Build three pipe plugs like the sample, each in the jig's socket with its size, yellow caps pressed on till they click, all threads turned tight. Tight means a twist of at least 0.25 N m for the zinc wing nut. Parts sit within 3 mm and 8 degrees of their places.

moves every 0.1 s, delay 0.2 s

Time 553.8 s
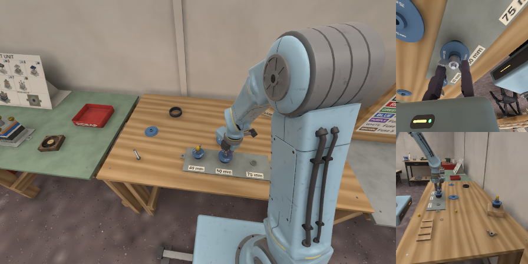C549 R538643349500600500556500417032e541525301

R494500497500547500500
R492500498500555500500
R492500500500556500500e478503496
R493501502500555499500e475505497
R493501503499555499500e476506498
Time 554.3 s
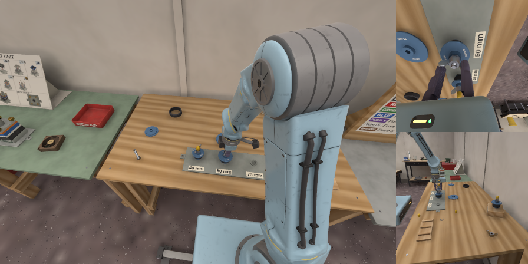C549 R535642348500600500483500401032e534526300

R494501504499556500500e477506499
R495500505500556500500
R496501506500555499500
R498501508499555499500
R499501508499555500500e473512502
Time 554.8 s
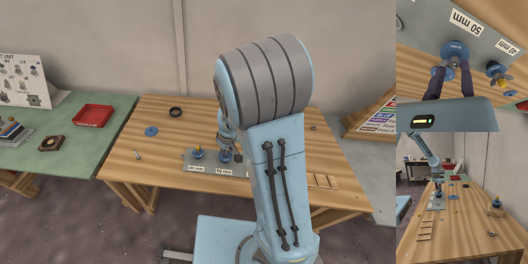C549 R532642351500600500406500466032e521529299

R501501508500556500500e471514501
R502501507500556499500
R504501507499556499500
R505501506500556500500
R506500505500548500500e476517503
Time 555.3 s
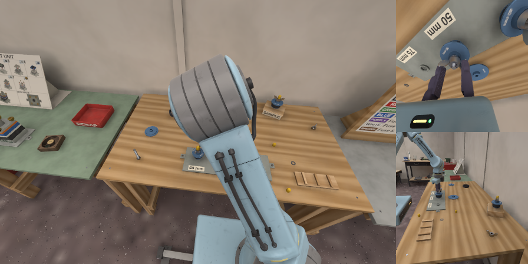C549 R532642354500600500417500556032e509535299

R501496501500508500500e495503499
R496493497500466500500e517485493
R496491494500447501500e529477491
R496491494500443500500e530479491
R497494493501444500500e528482493
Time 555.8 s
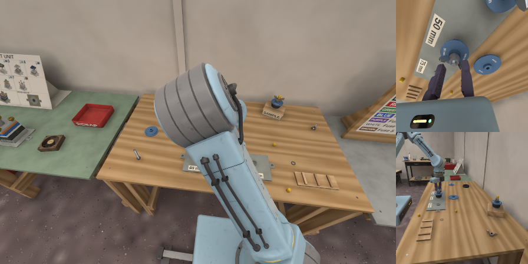C549 R532640354500600500420500560032e508535298

R498498492500444500500
R500500492500445500500
R501500493500444501500
R503499493500444501500
R505500494501446500500e521493499
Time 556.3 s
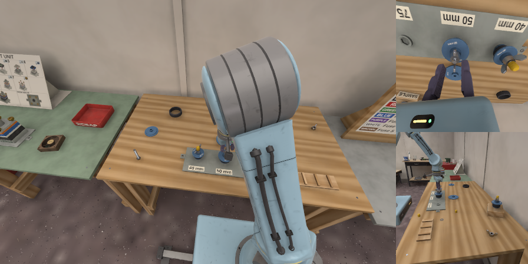C549 R532639350500600500409500459032e523527297

R506500495501445500500e519495499
R507499497500444501500e519496501
R507499498500446501500
R507500499500445500500
R507500501500445500500
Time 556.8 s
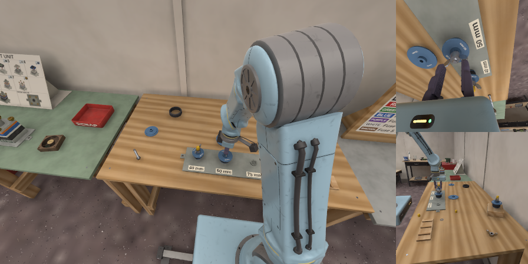C549 R535639348500600500479500402032e532525296

R507501503500448501500
R505507501500468501500
R502513500
R499510500500499500500
hold
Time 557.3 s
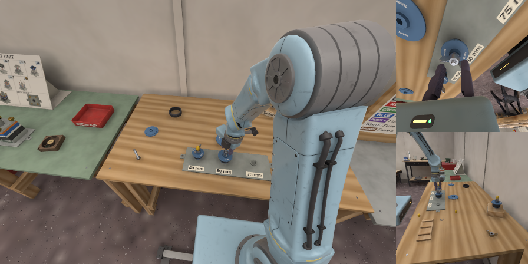C549 R538641349500600500557500418032e541524299

R500500500
hold
R500500500500504500500
R497500499500524500500
R494500498500545500500e482501496
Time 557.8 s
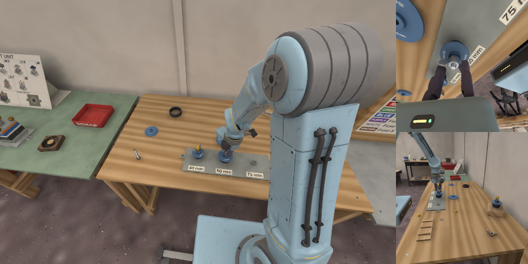C549 R538643349500600500555500416032e540525301

R493500498500553499500
R492500500500555499500
R493501502500556500500
R493501503500555500500
R494501504499556499500e474507498
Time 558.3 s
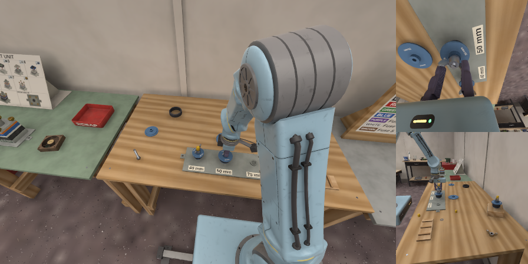C549 R534643348500600500463500407032e530526299

R495500505499557499500e471509498
R496500507500556499500e472510499
R497501508500555500500e474511501
R499501508500555500500e474513502
R501501507499556500500e472515502
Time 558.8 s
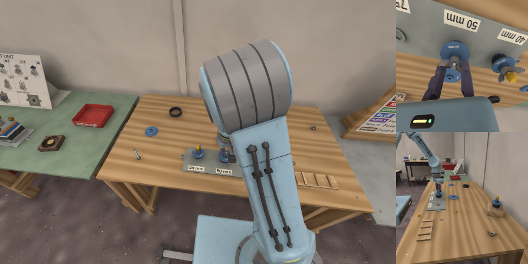C549 R532643351500600500401500485032e516531299

R503501507499556499500
R504501507500556499500
R505501506500556500500
R505500504500547500500e477518504
R501497501500508500500e495503499
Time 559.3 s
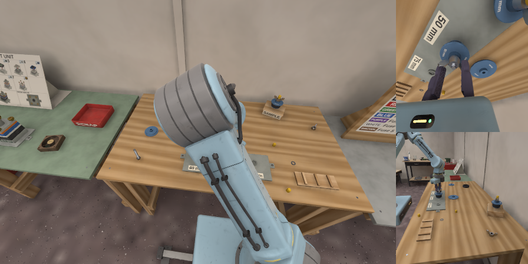C549 R533643355500600500432500573032e504538300

R497493497500466500500
R496490495500447500500
R495491494500443500500
R496495493500443500500e528482493
R499498492500444501500e526485496
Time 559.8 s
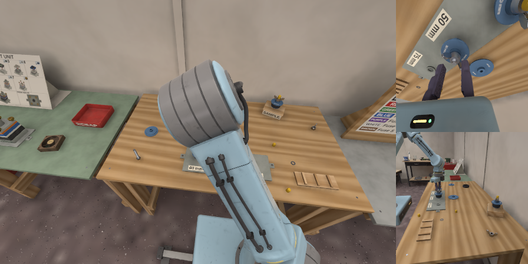C549 R532639354500600500409500542032e510534297

R500499492500444501500e526487498
R502500492501444500500
R503500493501445500500
R504499494500446500500
R506499496500445501500
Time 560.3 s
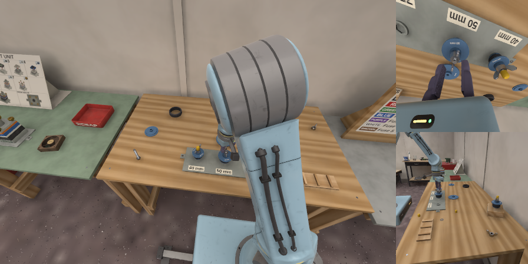C549 R532639350500600500419500442032e524527296

R507500497500444501500e520495501
R508500498500444500500e517496502
R507500499500445500500e518497502
R508500501500445501500e518498503
R507501502500449501500e516499504
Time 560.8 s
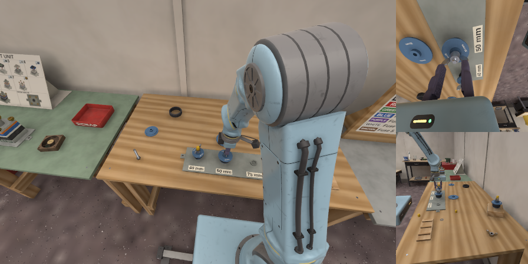C549 R536639348500600500500500400032e533524297

R504507501501468501500
R501513500500489500500
R500510500
hold
R500500500
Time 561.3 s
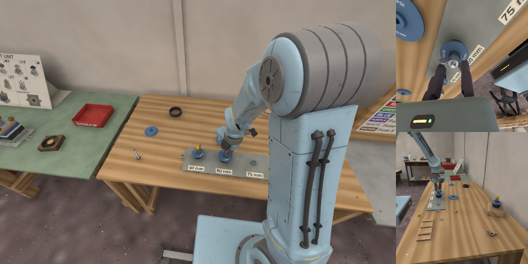C549 R538643348500600499557499418032e539525301

hold
hold
hold
R497500499500524500500
R494500498500547500500
R492500498500555500500
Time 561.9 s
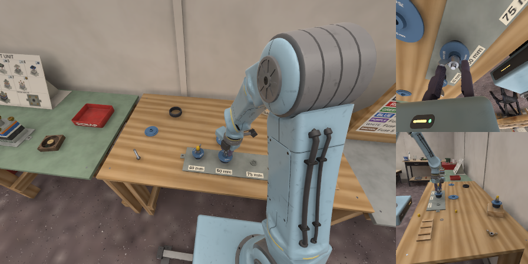C549 R538643349500600500553500415032e539525301

R493500500500555499500e477503496
R493500501500556499500e474505497
R493501503500555499500e476506498
R494501504500556500500e476507499
R495501506500555500500e474509499
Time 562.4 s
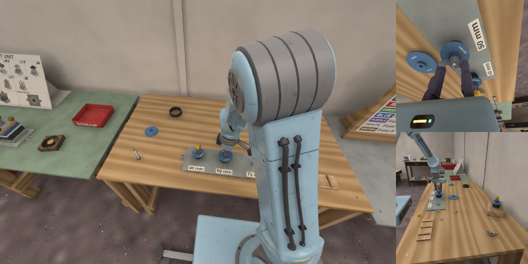C549 R534643348500600500454500411032e529527299

R496500507499555500500
R497500507499556500500
R499501507499555499500
R501501507500555499500e470517502
R503501508500555499500e469519503
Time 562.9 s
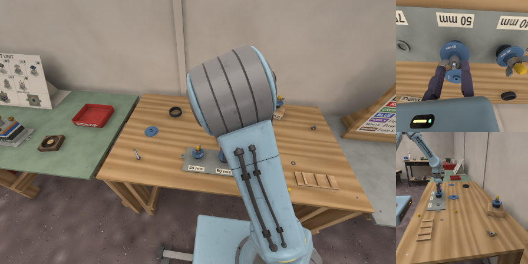C549 R532643352500600500400500507032e512533299

R504501507500556500500e471520504
R506501506500556500500e472522505
R505500504500547500500
R501497501500508500500
R497493497500466500500
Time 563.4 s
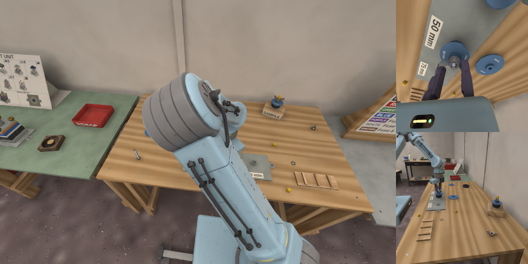C549 R534643355500600500447500585032e499542300

R495490495500447500500
R495491494500444500500e529478491
R497495493500444500500e528481494
R499498492500445501500e528484496
R500500492500445501500
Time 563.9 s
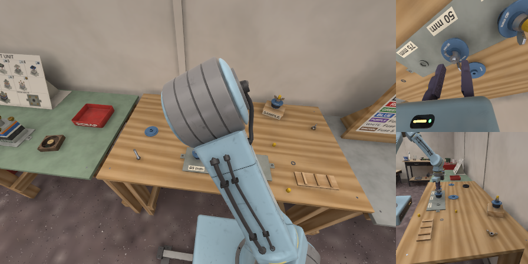C549 R532639353500600500402500521032e511533297

R501500493500445500500
R503499494501445500500
R505499494501444500500
R506500495500445500500e521493501
R506500496500445501500e519495502
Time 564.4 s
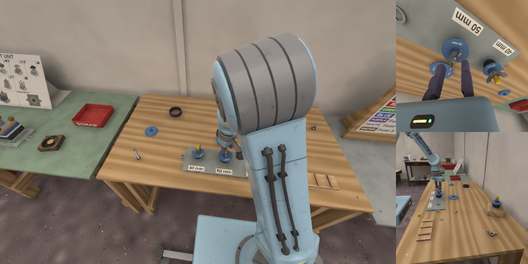C549 R533639349500600500425500434032e523527296

R507500498500444501500
R508499499500444501500
R508500501500445500500
R507501502501449500500
R504507502500468501500
